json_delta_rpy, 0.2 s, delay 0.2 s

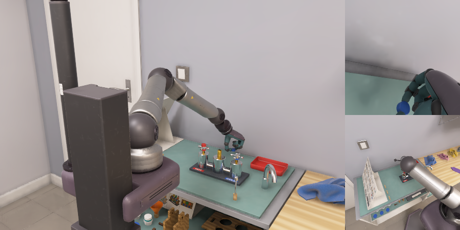R 735 -7 52, 0 0 -100, 87 -50 0, 7, tips 18 31 106, 18 62 108, 7 43 65, -9 41 57, -21 39 53. Base. Camera -608 -609 724, 77 56 -32, 58 -81 -1

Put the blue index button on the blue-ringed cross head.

{"arm": {"position": {"x": -37.1, "y": -21.1, "z": 21.8}, "grip": 0.00}}
